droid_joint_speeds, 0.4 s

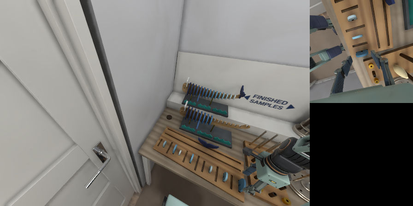R joints 34 15 8 136 -4 30 -107, 321 -146 100, 0 0 -100, 100 -9 0, 72. Torso joints 353. Base. Camera -4 173 699, 69 34 -64, 44 -90 0

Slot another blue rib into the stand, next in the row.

[-0.01, 0.09, -0.02, 0.01, -0.03, -0.10, 0.02, 0.48, 0.000, 0.000, 0.000, 0.000]
